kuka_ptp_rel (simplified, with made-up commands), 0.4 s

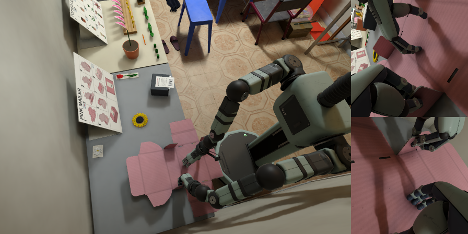R joints 101 -13 26 79 18 13 -6, 545 28 17, -5 3 -100, 96 28 -4, 64, tips 13 1 104, 18 78 106, 4 79 105, -10 78 102. L joints 100 -1 -10 58 -39 -17 -74, 631 136 64, 34 16 -93, -5 99 15, 0, tips 13 -31 104, 20 -41 105, 3 -42 104, -11 -42 102. Torso joints 778. Base. Camera 742 226 1161, -14 -39 -91, -97 24 4

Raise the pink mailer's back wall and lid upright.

R: PTP_REL {A1 -0.07, A2 -0.01, A3 -0.03, A4 -0.14, A5 -0.02, A6 -0.09, A7 -0.03}
R: GRIP(71.8)
L: PTP_REL {A1 4.10, A2 -2.00, A3 -2.21, A4 12.88, A5 -0.78, A6 7.81, A7 -3.95}
